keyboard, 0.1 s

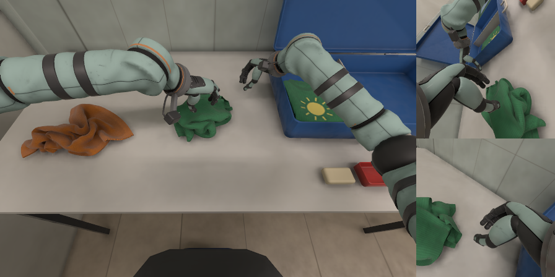R 119 399 475, -40 92 -6, -19 -2 98, 22, tips 13 23 104, 18 57 105, 4 58 105. L -12 356 340, 0 98 22, -87 10 -48, 40, tips 13 -13 105, 18 -66 105, 3 -65 105. Base. Head 0 44. Camera 495, 0 84 55, 100 0 0

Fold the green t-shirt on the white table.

R> a5 f6 k1 e2 j2 z2 index 0 1 0 L> a7 r2 s1 k1 q2 x1
